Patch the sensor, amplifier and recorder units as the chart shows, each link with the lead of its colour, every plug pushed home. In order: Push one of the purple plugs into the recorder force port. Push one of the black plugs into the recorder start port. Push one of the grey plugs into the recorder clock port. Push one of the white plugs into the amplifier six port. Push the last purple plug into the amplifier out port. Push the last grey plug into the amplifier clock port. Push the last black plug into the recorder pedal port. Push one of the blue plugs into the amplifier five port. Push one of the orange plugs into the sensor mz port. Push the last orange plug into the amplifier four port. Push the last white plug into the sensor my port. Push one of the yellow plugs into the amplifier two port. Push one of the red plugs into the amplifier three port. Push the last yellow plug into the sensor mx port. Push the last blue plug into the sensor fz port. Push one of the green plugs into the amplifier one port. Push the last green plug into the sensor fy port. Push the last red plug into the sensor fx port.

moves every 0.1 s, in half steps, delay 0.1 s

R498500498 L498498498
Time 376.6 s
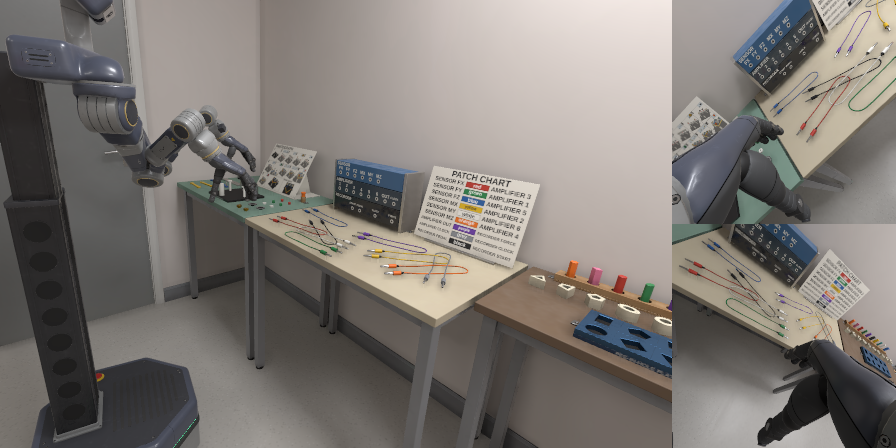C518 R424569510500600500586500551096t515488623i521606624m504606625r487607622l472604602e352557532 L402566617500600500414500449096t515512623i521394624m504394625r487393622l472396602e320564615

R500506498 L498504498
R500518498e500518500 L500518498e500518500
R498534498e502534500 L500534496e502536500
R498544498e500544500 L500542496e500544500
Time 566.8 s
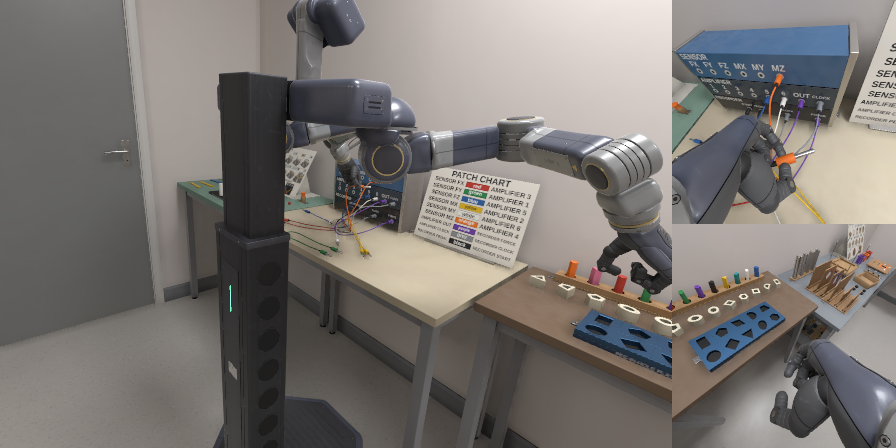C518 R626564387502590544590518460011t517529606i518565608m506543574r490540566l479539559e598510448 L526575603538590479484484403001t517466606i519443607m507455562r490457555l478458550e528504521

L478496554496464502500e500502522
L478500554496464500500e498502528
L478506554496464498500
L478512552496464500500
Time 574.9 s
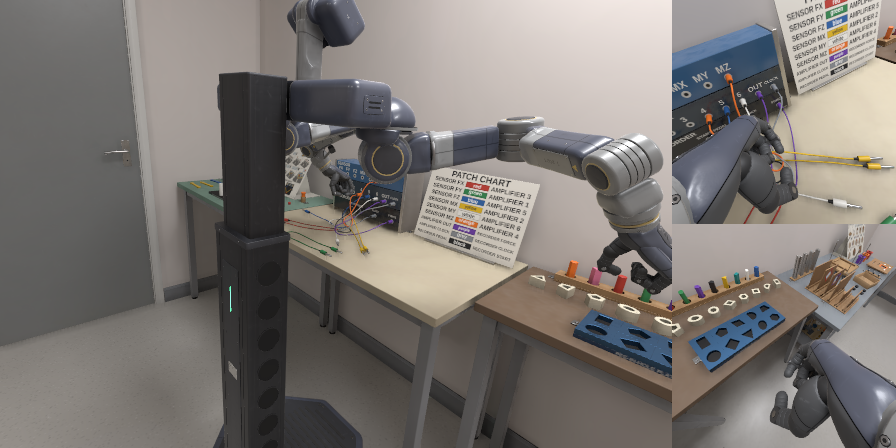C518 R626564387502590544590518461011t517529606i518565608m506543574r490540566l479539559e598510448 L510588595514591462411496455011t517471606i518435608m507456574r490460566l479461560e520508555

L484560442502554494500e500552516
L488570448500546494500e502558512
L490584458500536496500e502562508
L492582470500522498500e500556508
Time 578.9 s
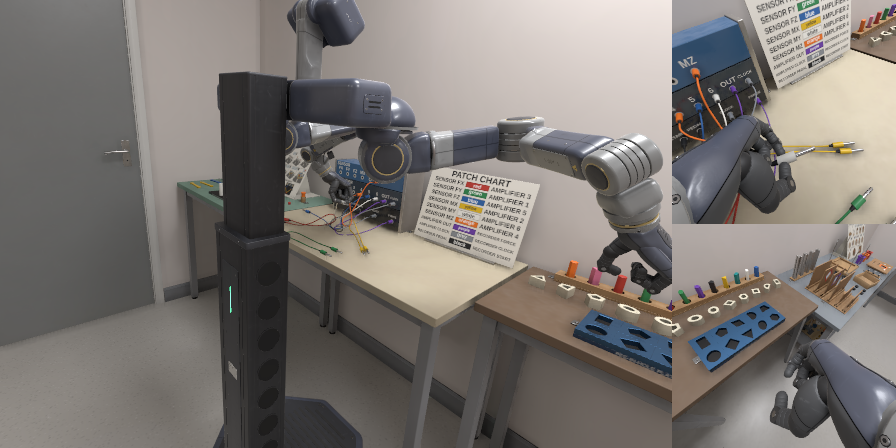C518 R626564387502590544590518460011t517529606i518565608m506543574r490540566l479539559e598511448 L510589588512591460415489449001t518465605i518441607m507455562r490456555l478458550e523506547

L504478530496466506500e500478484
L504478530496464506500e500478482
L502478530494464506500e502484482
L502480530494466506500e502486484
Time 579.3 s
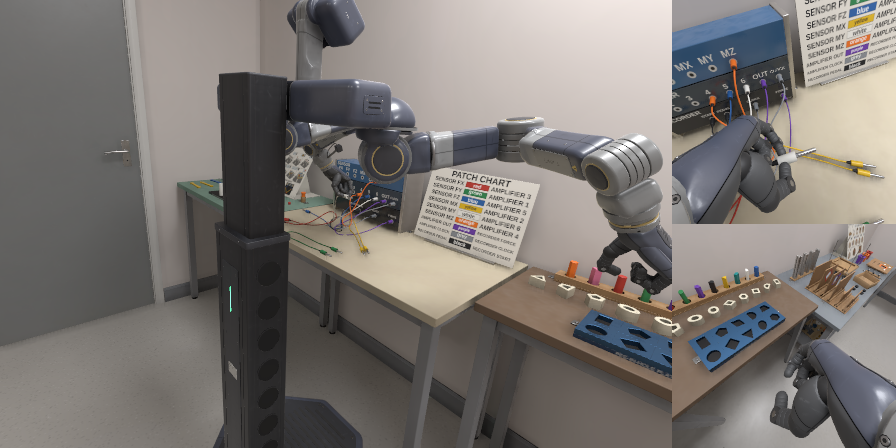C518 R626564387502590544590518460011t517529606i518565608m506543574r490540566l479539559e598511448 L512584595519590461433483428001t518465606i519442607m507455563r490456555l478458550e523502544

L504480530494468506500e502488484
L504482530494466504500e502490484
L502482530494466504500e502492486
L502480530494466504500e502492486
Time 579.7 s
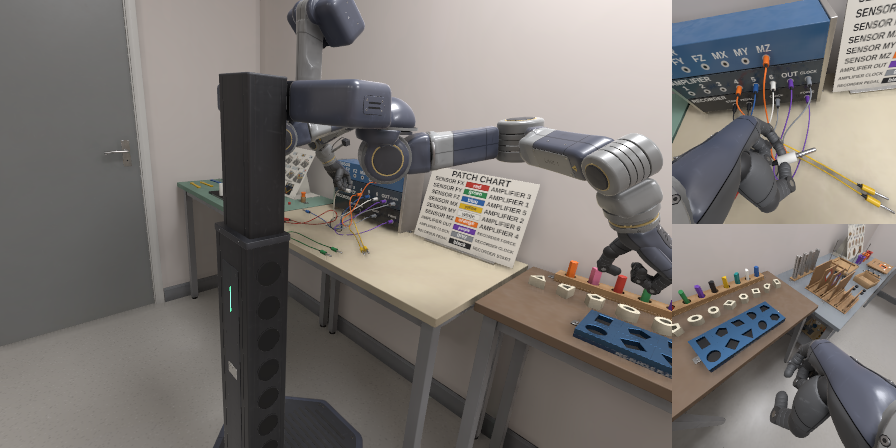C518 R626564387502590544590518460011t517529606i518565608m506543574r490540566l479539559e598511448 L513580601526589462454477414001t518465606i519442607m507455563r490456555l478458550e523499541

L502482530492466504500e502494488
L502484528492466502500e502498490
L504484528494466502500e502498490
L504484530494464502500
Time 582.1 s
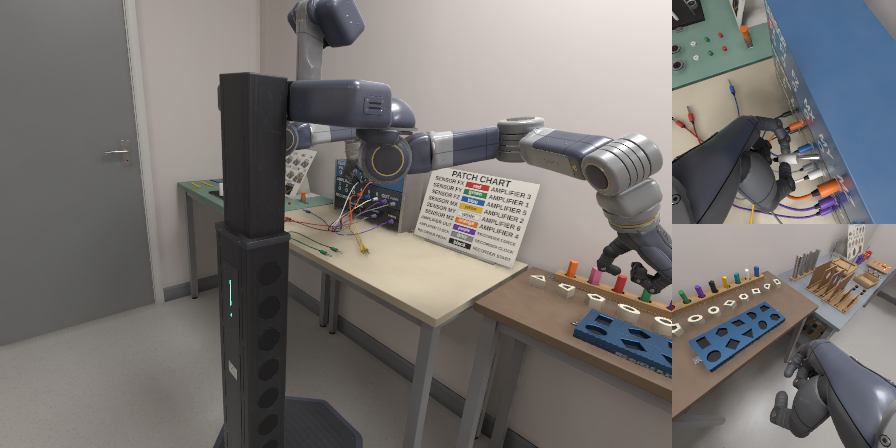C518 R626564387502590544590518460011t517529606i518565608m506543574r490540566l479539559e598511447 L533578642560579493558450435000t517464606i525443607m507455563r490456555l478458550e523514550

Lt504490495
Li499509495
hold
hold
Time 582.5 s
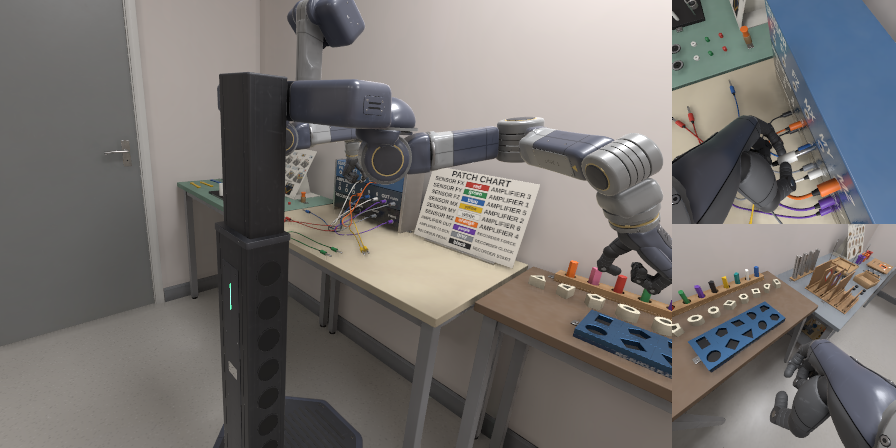C518 R626564387502590544590518460011t517529606i518565608m506543574r490540566l479539559e598511448 L533578642560579493558450435001t519465606i519442607m507455563r490456555l478458550e523514550

hold
hold
L500502498
L504504498
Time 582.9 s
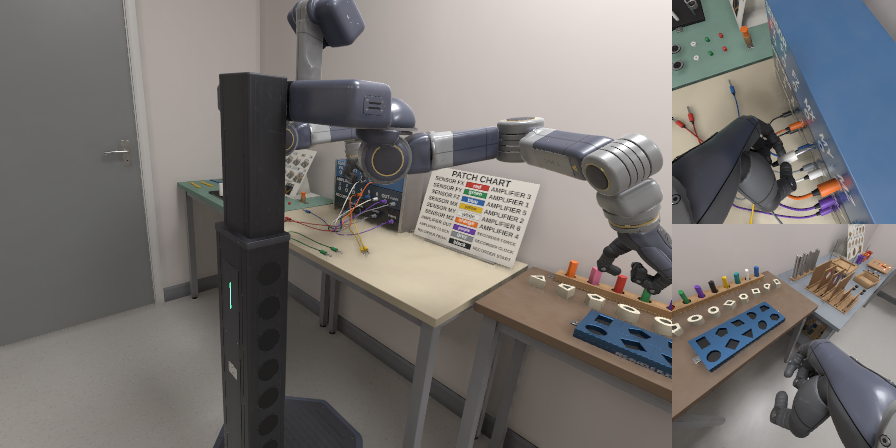C518 R626564387502590544590518460011t517529606i518565608m506543574r490540566l479539559e598511448 L533578642560579493558450435001t519465606i519442607m507455563r490456555l478458550e523514550

L506502500
L504500504
L502498506
L502498506498502502500
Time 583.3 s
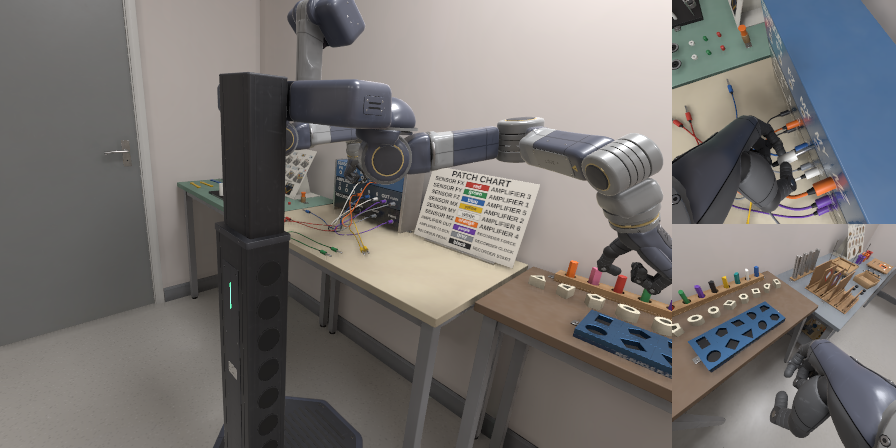C518 R626564387502590544590518460011t517529606i518565608m506543574r490540566l479539559e598511448 L534578643560579493558450435001t519465606i519442607m507455563r490456555l478458550e523515550

L502496506496504504500
L500494508494504506500
L500494506494504506500
L502496506496502504500e492500516
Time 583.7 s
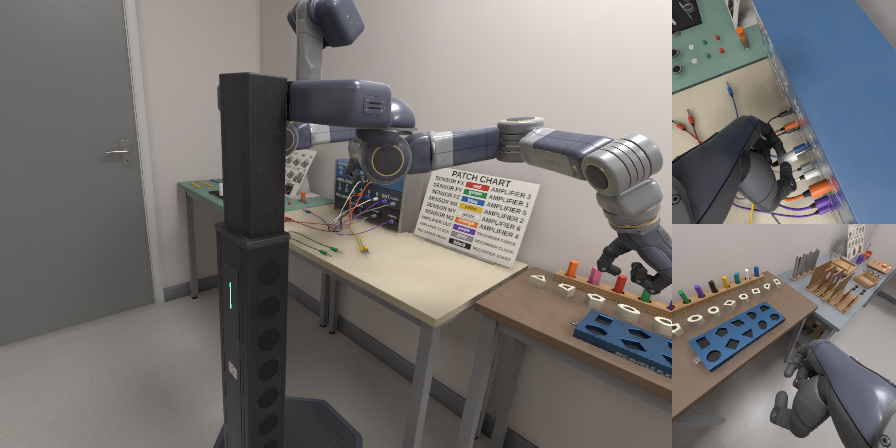C518 R626564387502590544590518460011t517529606i518565608m506543574r490540566l479539559e598511448 L535578644557582488558450436001t519465606i519442607m507455563r490456555l478458550e522515554

L504498506e494500512
L504498506e494498512
L504500506500500500500e496504506
L506498506t502488493i502511494e496504510
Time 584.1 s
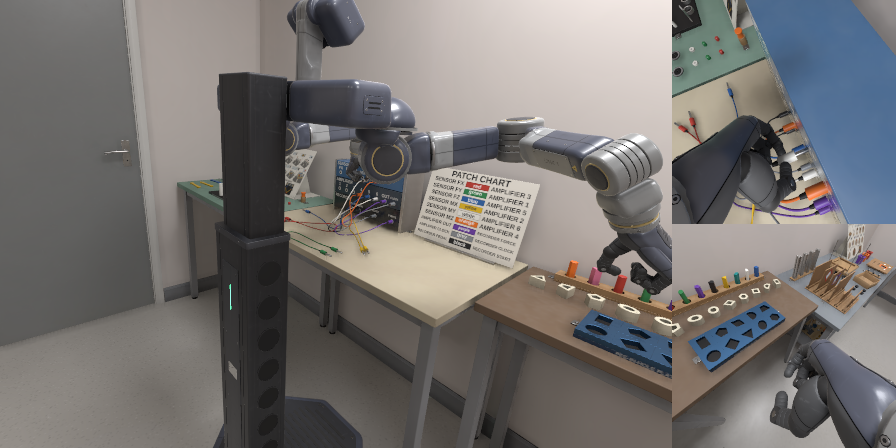C518 R626564387502590544590518460011t517529606i518565608m506543574r490540566l479539559e598511448 L536578645556582487559450436001t518465606i519442607m507455563r490456555l478458550e521515556

Lt502486492i502513493l500500501e498504504
L504500504t503484490i502515491
Lt503482489i502517489
Lt503480488i502519487
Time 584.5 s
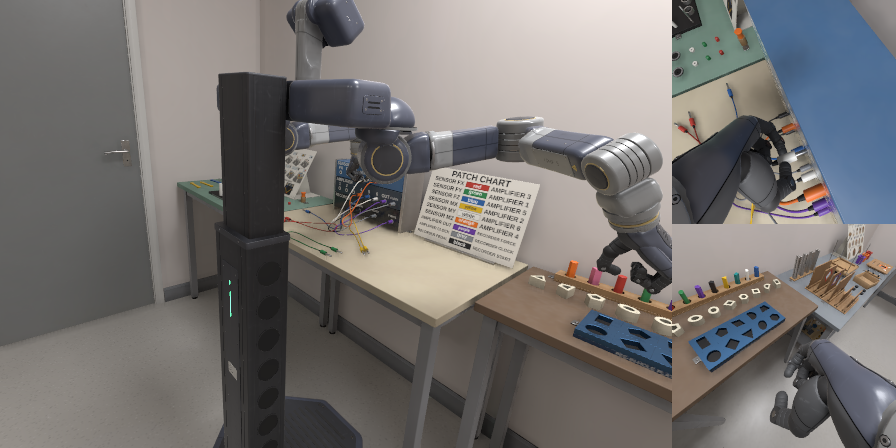C518 R626564387502590544590518461011t517529606i518565608m506543574r490540566l479539559e598511448 L537578645556582487559450436001t518464605i519442607m507455563r490456555l478458551e520515556

Lt504479487
hold
Lt504480487
L502498502
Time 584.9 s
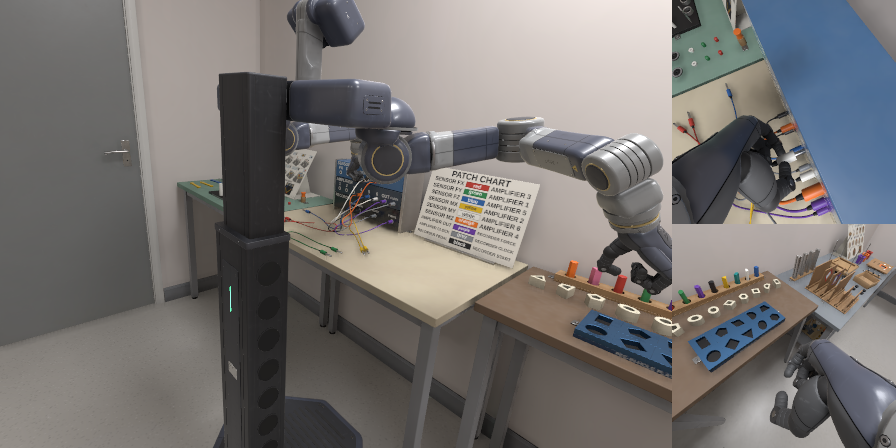C518 R626564387502590544590518460011t517529606i518565608m506543574r490540566l479539559e598511448 L537578645556582487558450436000t518464605i518442607m507455563r490456555l478458551e520515556

L506498504
L508498506
L508498508
L510498510
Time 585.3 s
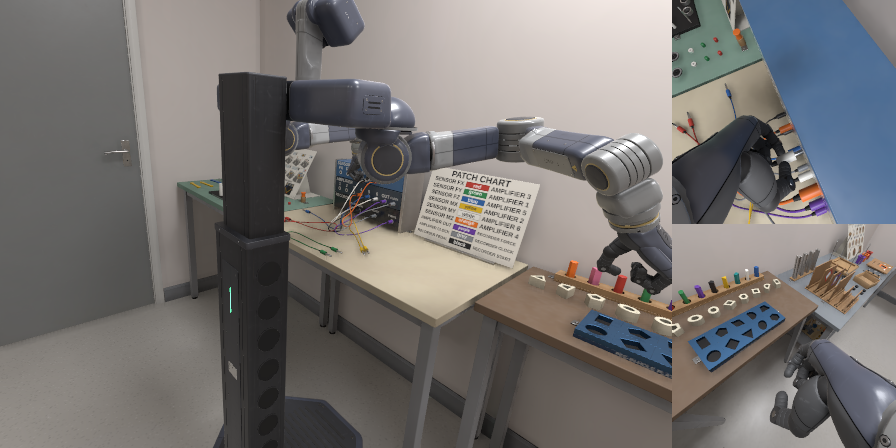C518 R626564387502590544590518461011t517529606i518565608m506543574r490540566l479539559e598511448 L538577646556582487559450436000t518464605i518442607m507455563r490456555l478458551e520516557

L512500510
L516500512
L520498516
L522500516
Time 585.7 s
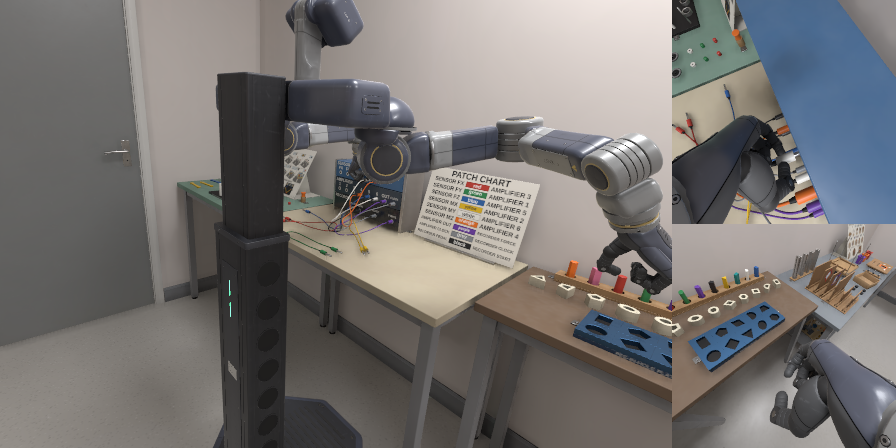C518 R625564387502590544590518461011t517529606i518565608m506543574r490540566l479539559e598511448 L540577648555582487559450436000t517464605i518442607m507455563r490456555l478458551e519517559

L518500514
L514498512t503480488
hold
hold
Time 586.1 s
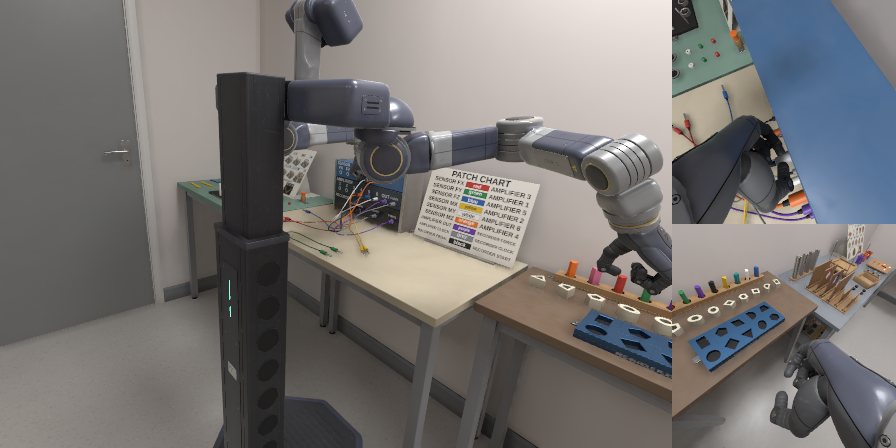C518 R625564387502590544590518461011t517529606i518565608m506543574r490540566l479539559e598511448 L541577649555582487559450437000t515463605i518442607m507455563r490456555l478458551e518518560

hold
L508500504t505484491i504516490
L502500500t502494497i501507497
L502498498t500501500i500500501
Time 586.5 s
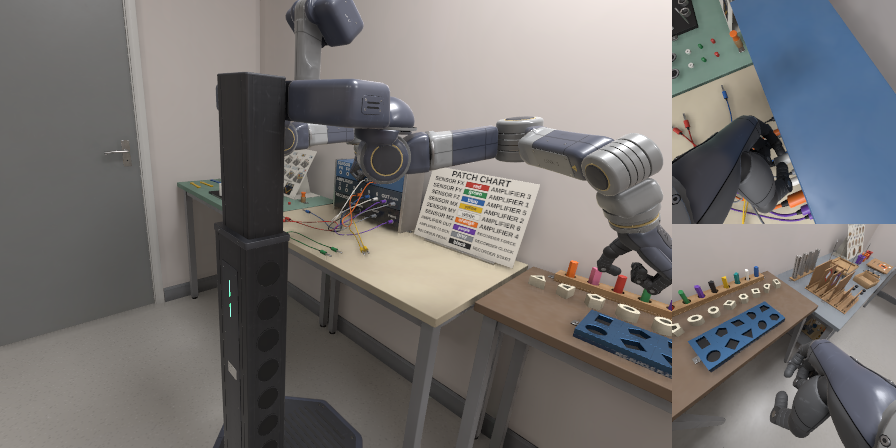C518 R626564387502590544590518460011t517529606i518565608m506543574r490540566l479539559e598511448 L540577649556582488559450436000t515464605i518442608m507455563r490456555l478458551e518517560

L502494496t500502500i500498500
L492472488t500503501i500497500e504478490
L480448476500504500500t500504500i500497499e508464476
L466436454502512502500t501505501i500497498m500501505r500501502l500500502e514452458
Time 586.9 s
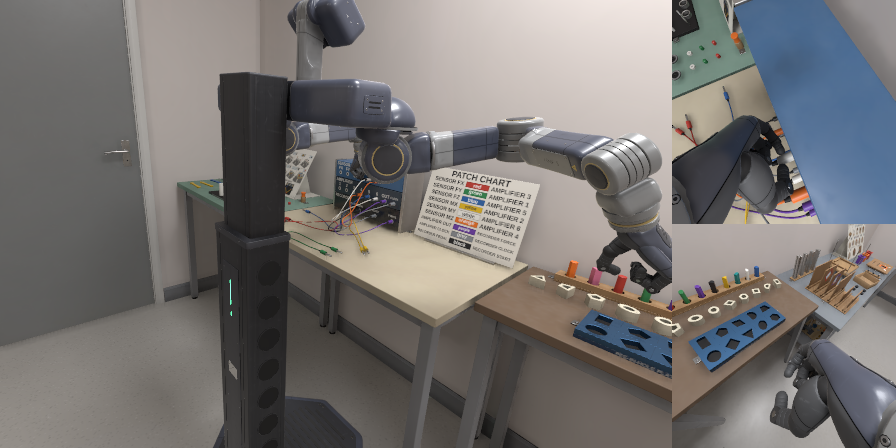C518 R626564388502590543590518460011t517529606i518565608m506543574r490540566l479539559e598511448 L539572647556582487558450435006t514467605i518437608m507455563r490456555l478458551e520513557

L458440434506524504500t502504500m500501506r500502506l501502505
L468464426508538504500t502503501i499498500m500500506r500503508l501503505
L480488426510548504500t501505500i499496500m500500506r500501504l501502505
L488502430512552504500t500512501i498489500m500500505r500499503l500500503
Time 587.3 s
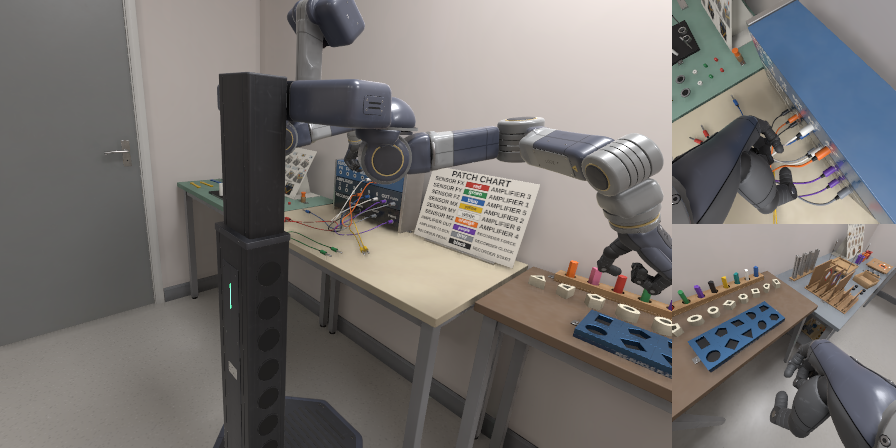C518 R626564387502590544590518460011t517529606i518565608m506543574r490540566l479539559e598511447 L532563631549585478540456419012t516472606i517433607m507456570r490459562l478461556e524503543

L492508432514554504500t498515508i498481511r500500502l501500502e506472448
L494512432514554502500t498517514i498485513m500500502r500500502l501500502e502472454
L494512434512554500500t499512512e508500460
L496514436512554498500t499506506i500496504r500501501e514524466
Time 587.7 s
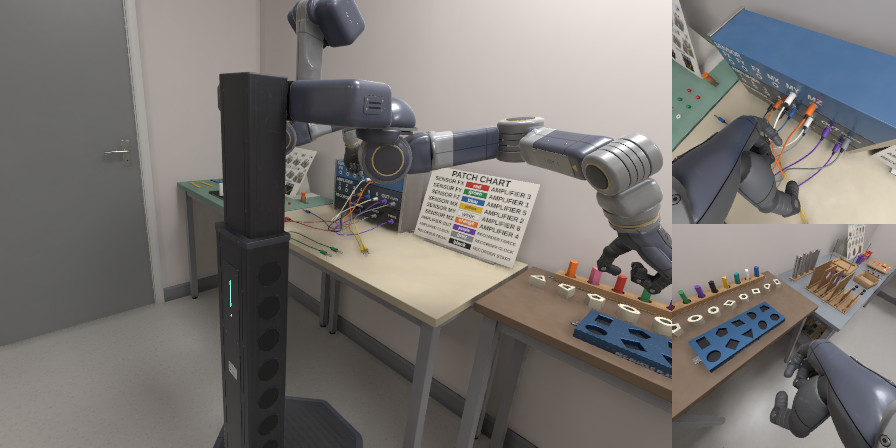C518 R626564387502590544590518460011t517529606i518565608m506543574r490540566l479539559e598511448 L531566615537588470504466406041t515491619i515415620m507456574r490459564l479461559e525499531

L500516440512554498500t499501501r500501501e514528468
L504520442512554496500t499501501
L504524442512554494500t501501500r500500501
L504528442512554492500
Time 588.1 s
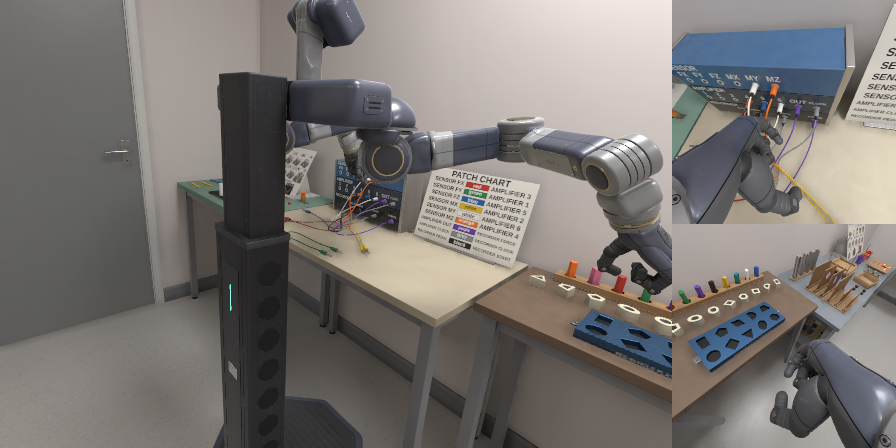C518 R626564387502590544590518460011t517529606i518565608m506543574r490540566l479539559e598511448 L531570602526590466464476410044t514493621i515412621m507456574r490460565l479461559e527503525

L502534440510554490500
L502540440508554490500e502508502
L502546440508554490500e504514504
L502554438508554488500e506526508
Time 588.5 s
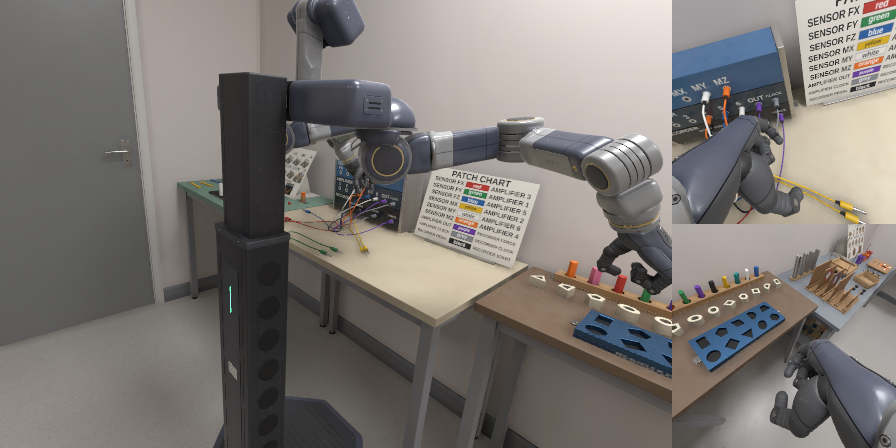C518 R626564387502590544590518460011t517529606i518565608m506543574r490540566l479539559e598511448 L532579588518591463429486431044t515493620i515412621m507456574r490460566l479461559e528505524

L500560436506554488500e506536514
L498568436504554488500e508546514
L498576438504552486500e508554514
L500586446502542488500e506560512
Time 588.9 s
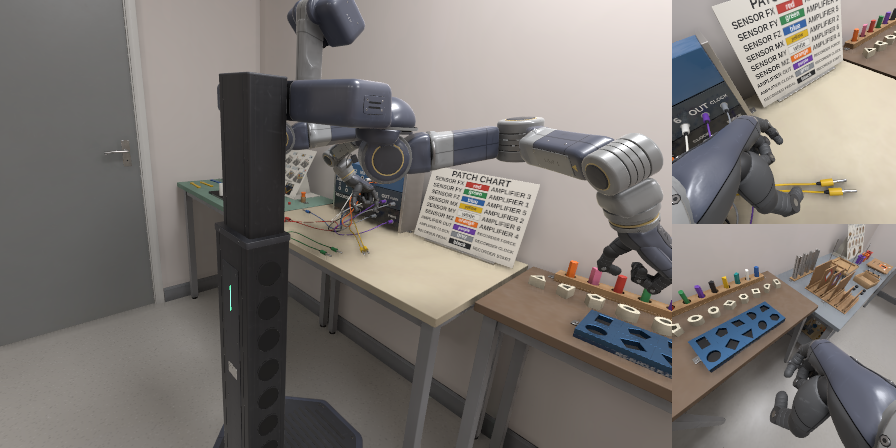C518 R626564387502590544590518460011t517529606i518565608m506543574r490540566l479539559e598511448 L532595574511592461406496465044t515493620i515412621m507456574r490460566l479461559e530515527

L500592458500530492500e504564510
Re500502502 L498580474500516496500e500556508
L498562486e498542506
L498534494e498522504
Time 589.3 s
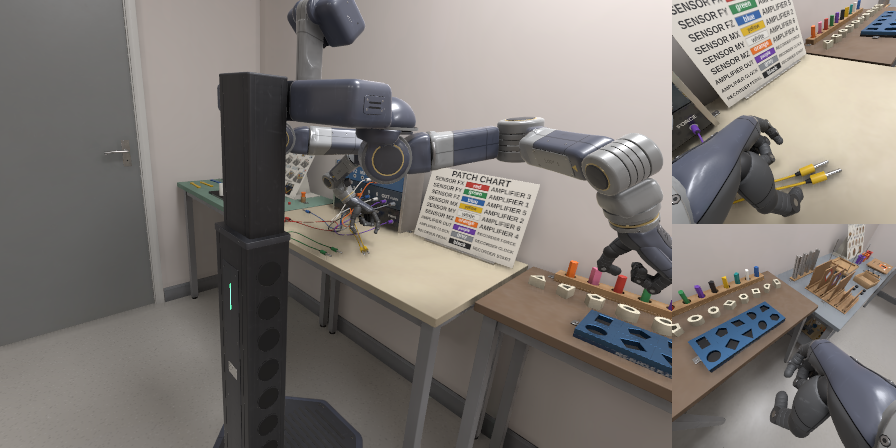C518 R626564387502590544590518460011t517529606i518565608m506543574r490540566l479539559e598511448 L533613567508591460402500479044t515494620i515412621m507456574r490460566l479461559e530527529

hold
hold
hold
L508500510502500490500
L520502516504500482500
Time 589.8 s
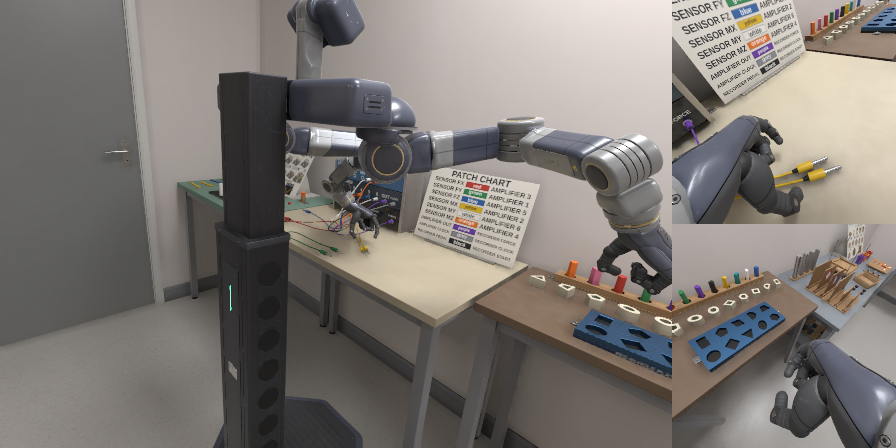C518 R626564387502590544590518460011t517529606i518565608m506543574r490540566l479539559e598511448 L533614567509591460402501479044t515494620i515412621m507456574r490460566l479461559e529528530

L524508518506498478500
L526514516506498478500
L516526506504500486500
L502530496e496518510
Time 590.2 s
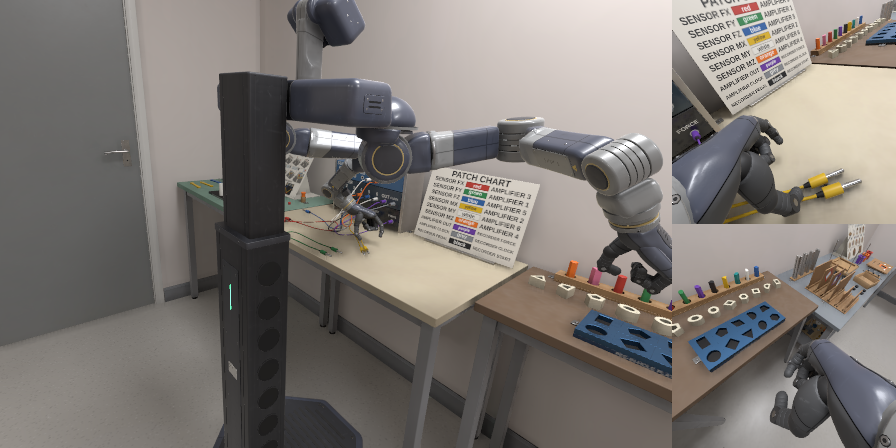C518 R626564387502590544590518460011t517529606i518565608m506543574r490540566l479539559e598511448 L540616571524590464404517479044t515494620i515412621m507456574r490460566l479461559e528532534

L488520492
L478506490
L476500478
L480498466
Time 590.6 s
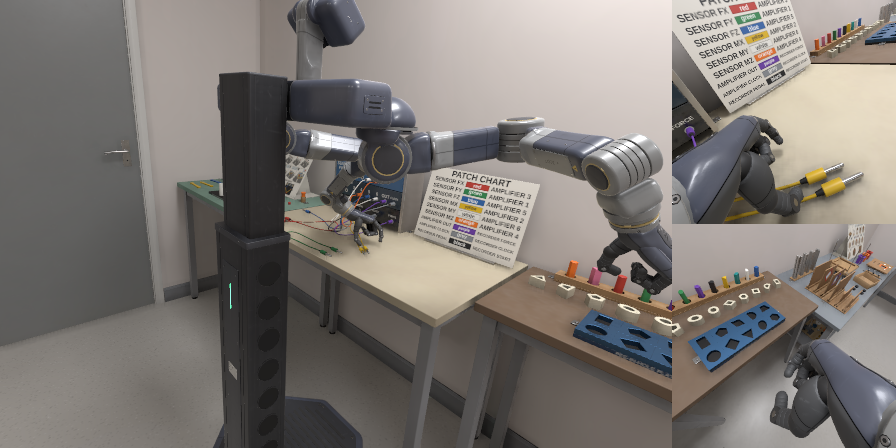C518 R626564387502590544590518460011t517529606i518565608m506543574r490540566l479539559e598511448 L537620569524590464404518479044t515493620i515412621m507456574r490460566l479461559e528534534

L484498464
L488500470
L492500484
Le500494504
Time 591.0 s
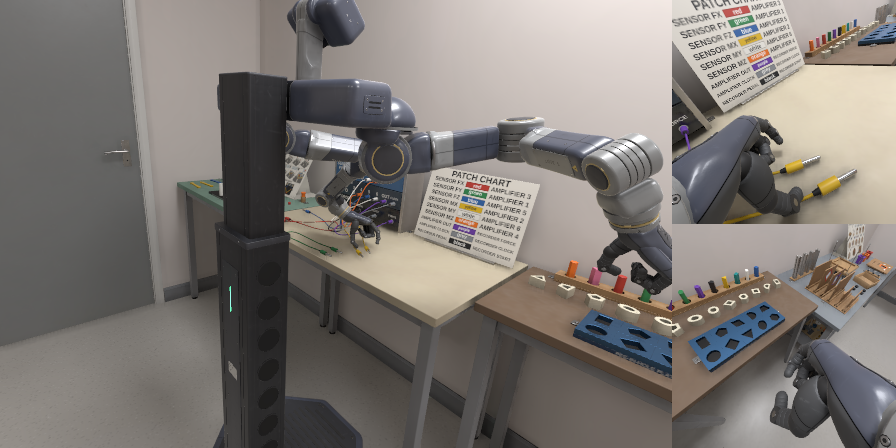C518 R626564387502590544590518460011t517529606i518565608m506543574r490540566l479539559e598511448 L534620562524590464404518479044t515493620i515412621m507456574r490460566l479461559e529534530

hold
hold
hold
Lt500499498i500504495
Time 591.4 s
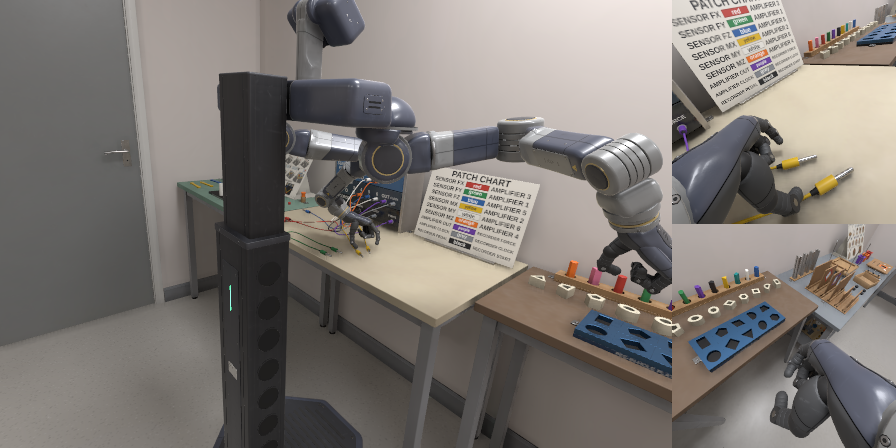C518 R626564387502590544590518460011t517529606i518565608m506543574r490540566l479539559e598511448 L534620562524590464404517479044t515493620i515412621m507456574r490460566l479461559e529533531

L498500500t500495498i500504500
L500502500500502502500t501485498i501514499m500500498r500500498l500500498
L500504500498504504500t500497494i500504493m499500500r500501500l500501500
L502504500498504506500t500500492i500500492l500500501
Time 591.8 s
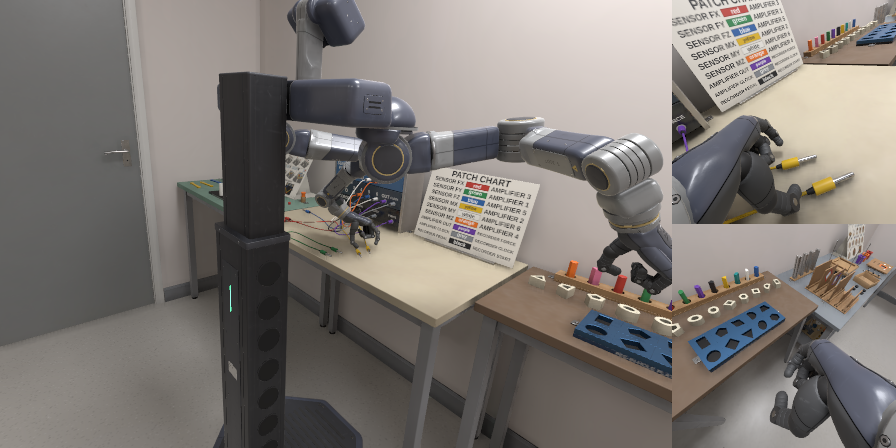C518 R626564387502590544590518460011t517529606i518565608m506543574r490540566l479539559e598511448 L534621561523590464403516480030t515484618i515422620m507456573r490460565l479461559e529533530

L502506500498506506500i500496493m500500501r500500501l500500501
L504506500498508508500t501498493i501501494
L504508502500508510500t501495495i501504495
L508510502500510510500i501504497
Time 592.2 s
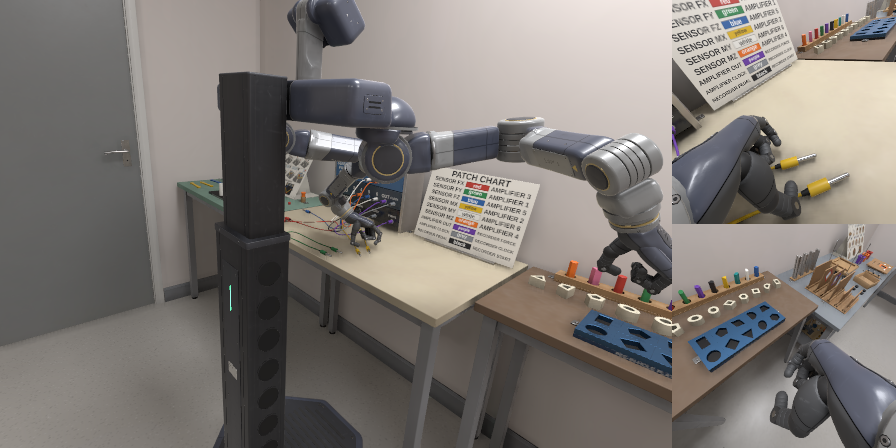C518 R626564387502590544590518460011t517529606i518565608m506543574r490540566l479539559e598511448 L535622561515591461402510485031t516485609i516421609m506456574r490460566l478461560e529534529

L506512500498510512500t500496499i500504500
L506512500498510512500t500495500i500505500
L506510500498508508500i500505500
L502510500500504504500i501505500
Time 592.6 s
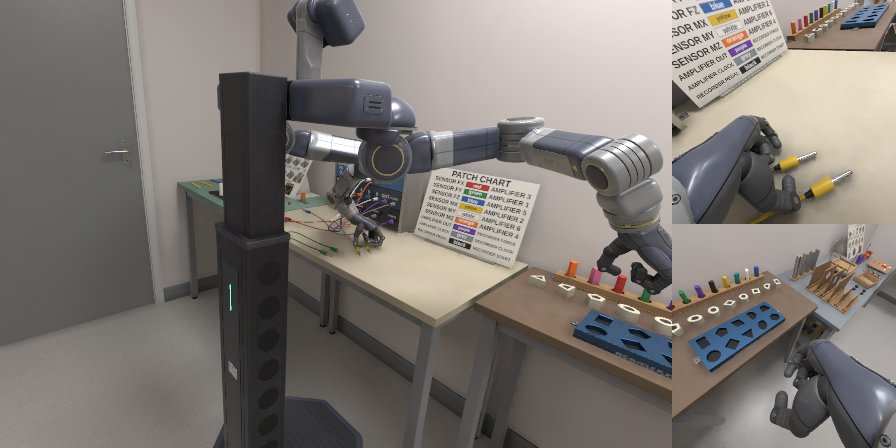C518 R626564387502590544590518460011t517529606i518565608m506543574r490540566l479539559e598511448 L537625561505591460400502492023t516480607i516427608m506456574r490460566l478461560e529536527

L498510500500502502500t501494500i501505500
L498508500t501492500i500505500
L498506500t501495500i501505500
L498506500t500498500i501504500
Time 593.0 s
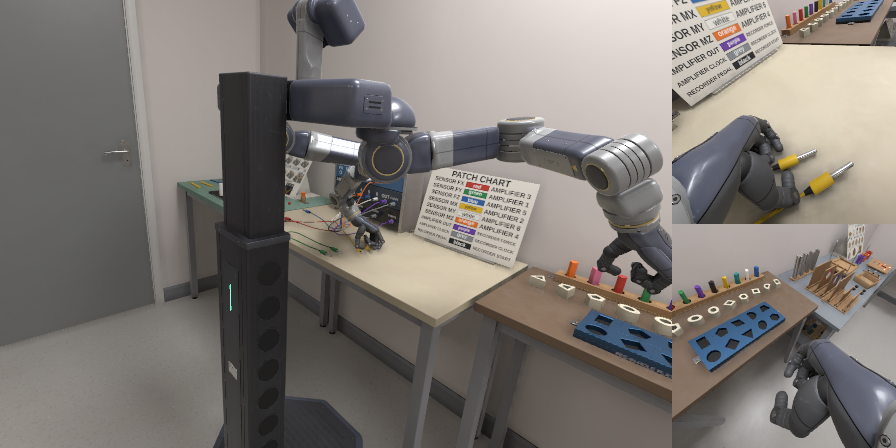C518 R626564387502590544590518460011t517529606i518565608m506543574r490540566l479539559e598511448 L537627562502591459400500494014t518474607i517433608m506456574r490460566l478461560e529537527

Lt499499500i500503500
Lt499498500
Lt499496500i500505500
Lt499495500
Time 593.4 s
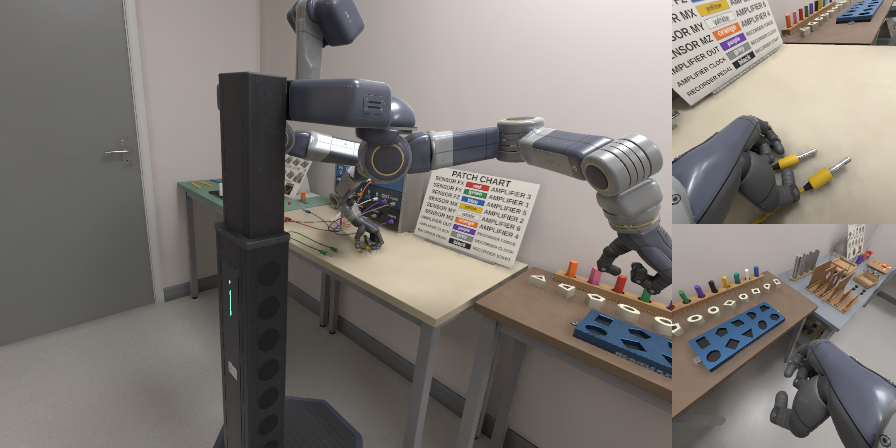C518 R626564387502590544590518460011t517529606i518565608m506543574r490540566l479539559e598511448 L537627562502591459400500494011t518473606i518437607m506456574r490460566l478461560e529537527

Lt499495500i500505500
Li500504500
Lt499496500i500504500
Lt499496500i500504500
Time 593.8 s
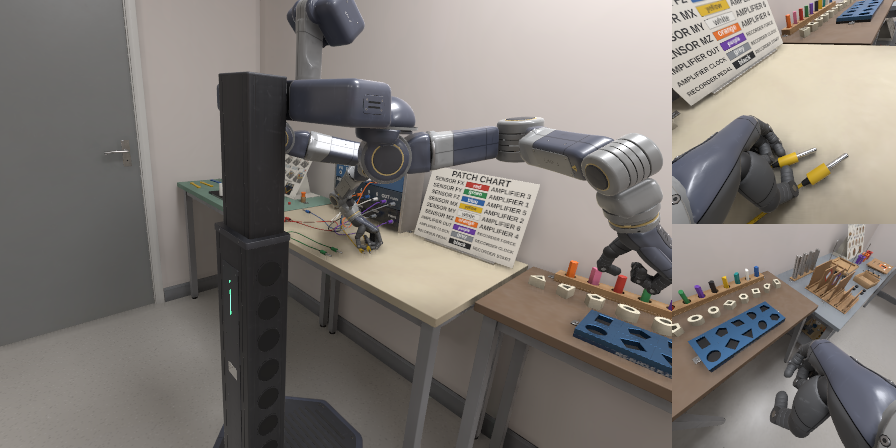C518 R626564387502590544590518460011t517529606i518565608m506543574r490540566l479539559e598511448 L537627562502591459400500494005t518469606i518442607m506456574r490460566l478461560e529537527

Lt500494497i501506497m500500499r500500499l500500499
Lt501485493i503514492m500500497r500500497l501500497
Lt502478487i504520486
Lm500500497r500500497l501499497
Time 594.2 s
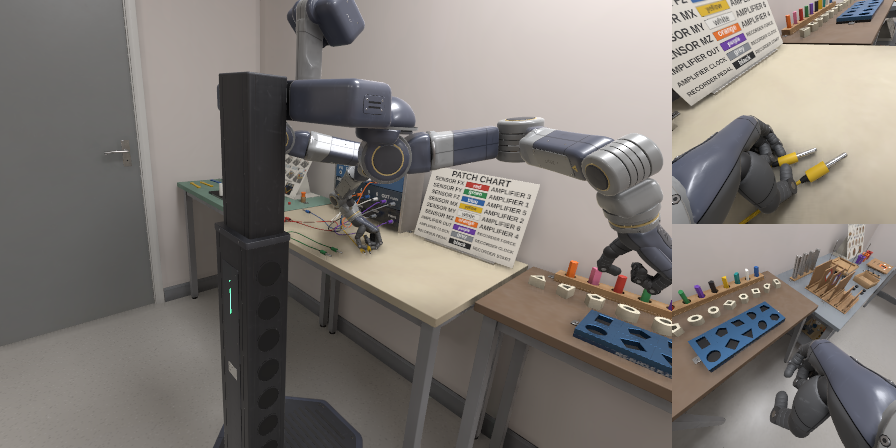C518 R626564387502590544590518460011t517529606i518565608m506543574r490540566l479539559e598511448 L537627562503591459400500494001t518467606i519444607m506456572r490460564l479461558e529537528

Lt502479488m500500497r500500497l501500498
Li504520487m500500497l500500498
Lm500500497r500500497l500500498
hold
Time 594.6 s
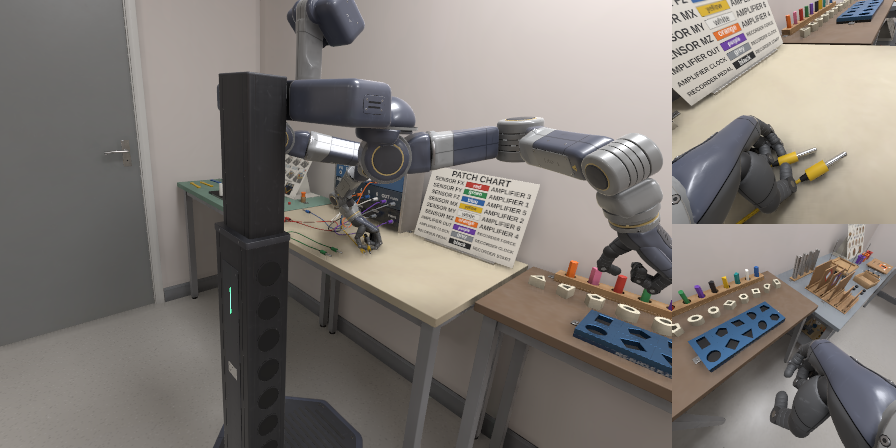C518 R626564387502590544590518460011t517529606i518565608m506543574r490540566l479539559e598511448 L537627562503591459400500494001t518466606i519444607m507456568r490460561l479460555e529537528

Lt502479487m500500497r500499497l500499498
L498500500
L498484500m500500497r500499498l500499498
L498460498e506468492
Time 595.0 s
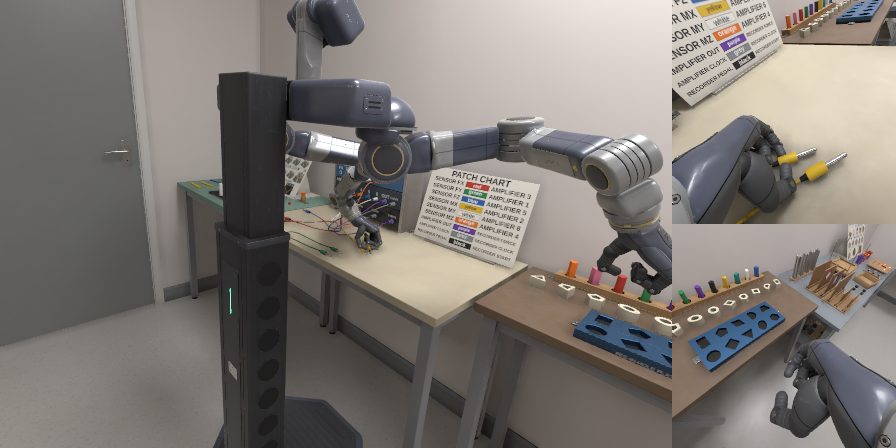C518 R626564387502590544590518460011t517529606i518565608m506543574r490540566l479539559e598511448 L537627562503591459400500494001t518466606i519444608m507456565r490459558l479460553e529537528

L498432498t502482490i504518489m500499498r500499498l500499498e508450486
L496412500t501486493i503514492m500499498e506442486
Re500502504 L492404508500496498500t501489494i503512493e504440486
L488404518500490498500t501486493i503514492m500499499r499498499e500440494
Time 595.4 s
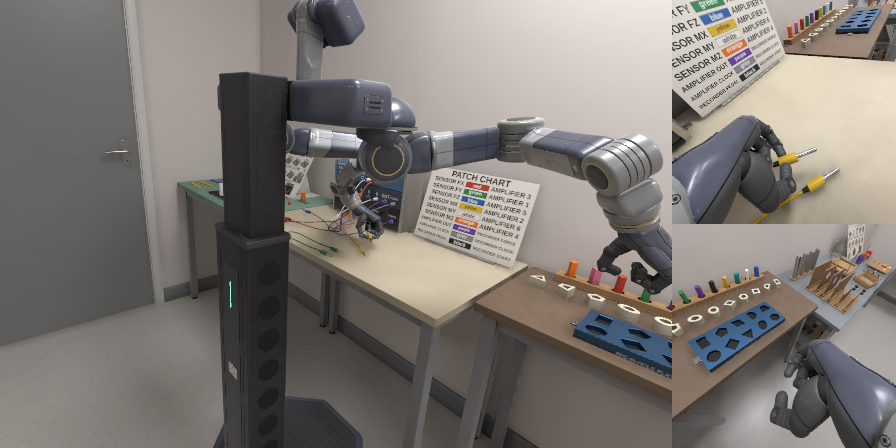C518 R626564387502590544590518460011t517529606i518565608m506543574r490540566l479539559e598511448 L537610562503591460400500493001t518466606i518444608m507455562r490458556l478458551e530524524

L482416534500480498500t502484491i504516490
L476432548500470496500t502482489i504518488
L474446552500464496500t502480488i504520487m500500501
L474456554500464496500t502484491i504516490e492470528
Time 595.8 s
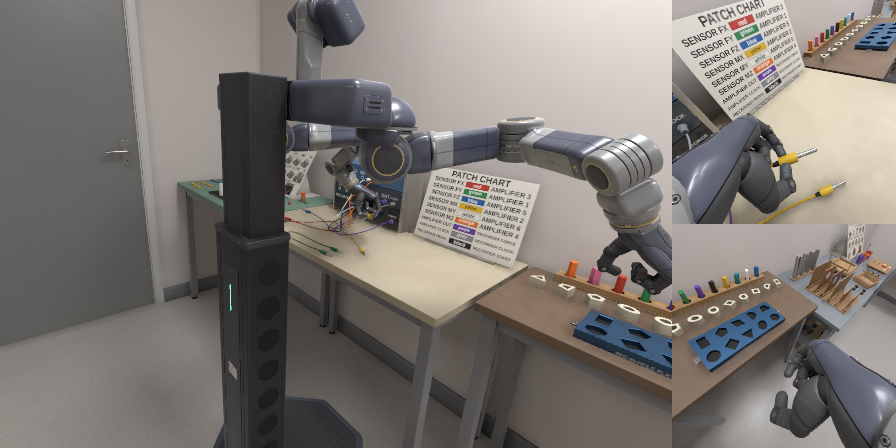C518 R626564387502590544590518460011t517529606i518565608m506543574r490540566l479539559e598511448 L534593570513592462403503475002t518466606i519444608m507454562r490457555l478458550e529514526

L472464554500466496500t501488494i502512493m500500499l500499499e492474530
L472468554502466496500t501489495i502511494m500500499e494478522
L474470552502466496500l500500501e494482518
L474472552502466496500t501489494m500500501e492484520
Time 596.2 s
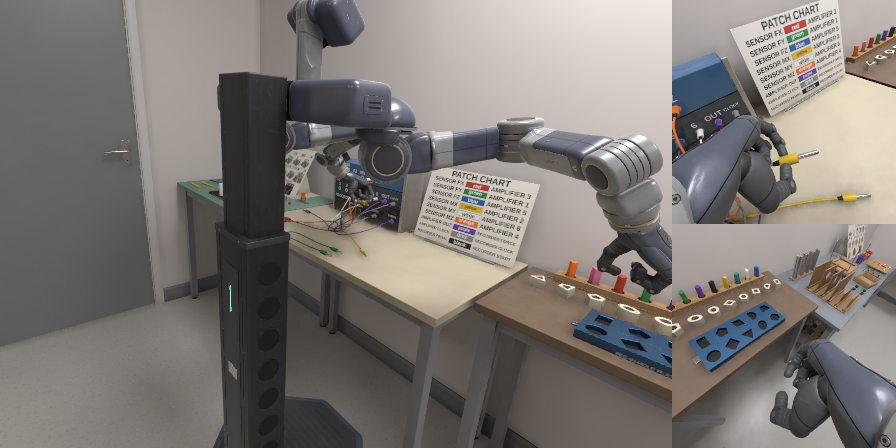C518 R626564387502590544590518460011t517529606i518565608m506543574r490540566l479539559e598511448 L529585582525591468414506450002t518466607i520444609m507455562r490457555l478457550e528509532

L472474552502464498500e490482518
L472476552502464498500
L474476552504466498500
L474478552504466498500
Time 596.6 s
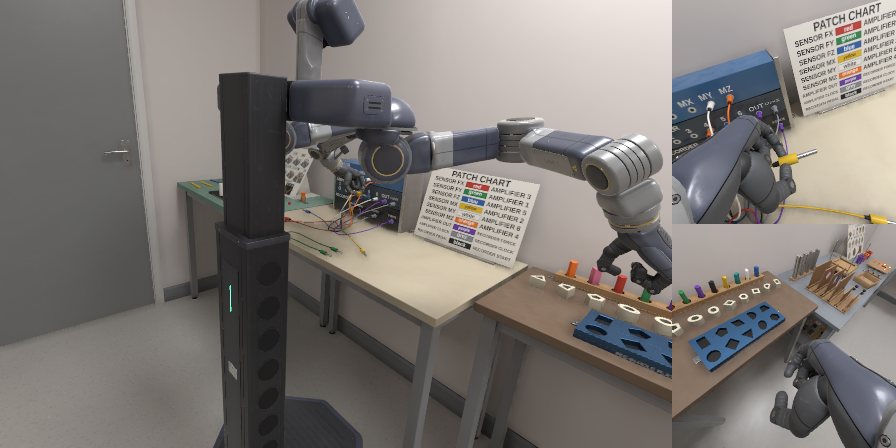C518 R626564387502590544590518460011t517529606i518565608m506543574r490540566l479539559e598511448 L524579595535591477431508428002t518466607i519444609m507454562r490457555l478458551e526505535

L474480552504466496500e494488510
L472482554504466496500e496486508
L472484552504464498500e498492500
L474486552504464500500e498496498
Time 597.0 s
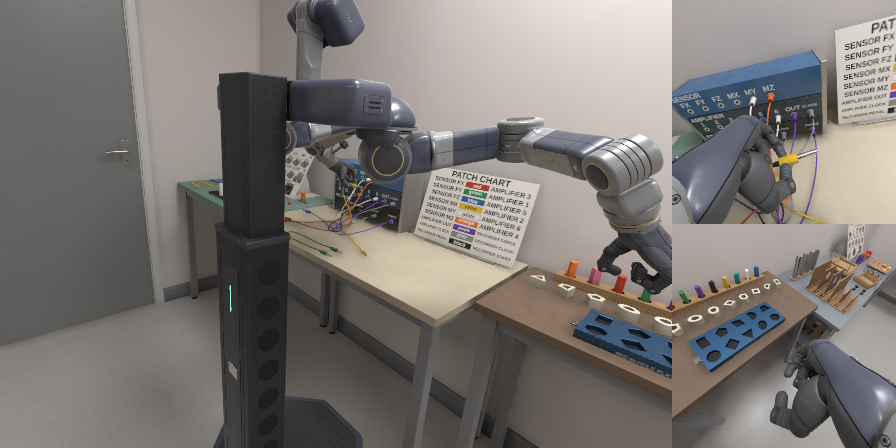C518 R626564387502590544590518460011t517529606i518565608m506543574r490540566l479539559e598511448 L519575607541591490452512413002t518466607i519444609m507454562r490457555l478458551e525503537

L474488552504466500500t502488494i503512493e500498498
L474490552506466498500t502486492i503514491
L474494552506464498500t501489494i502511493l501500500
L474498552504464500500t502488494i503512493e502504500
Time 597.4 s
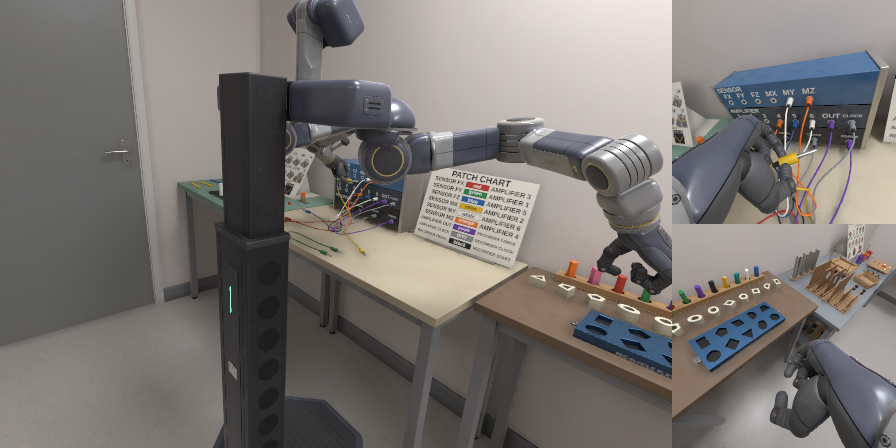C518 R626564387502590544590518460011t517529606i518565608m506543574r490540566l479539559e598511448 L514573619543590504478515404002t518466607i518444608m507454562r490457555l478458551e525503537

L474502552504466500500t502486492i503514491e502502502
L474506552506464500500t502483491i504516490e502510502
L474510550504464500500t502481489i504518488e502514504
L474512550504466502500t502479487i504519486e502514508
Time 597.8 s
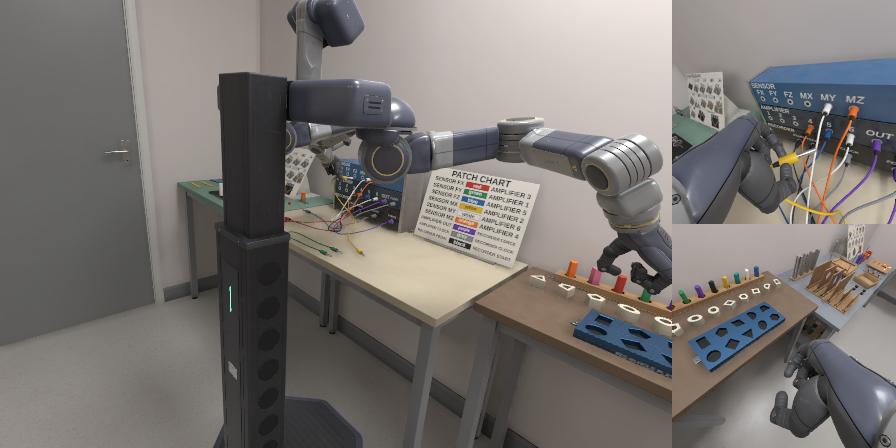C518 R626564387502590544590518460011t517529606i518565608m506543574r490540566l479539559e598511448 L508573632540590518505518402002t518466606i518444608m507454562r490457555l478458551e525505538

L474516552506466502500t503478486i505521485e502516510
L474520552506464502500
L474524552504464502500
L476526552504464502500
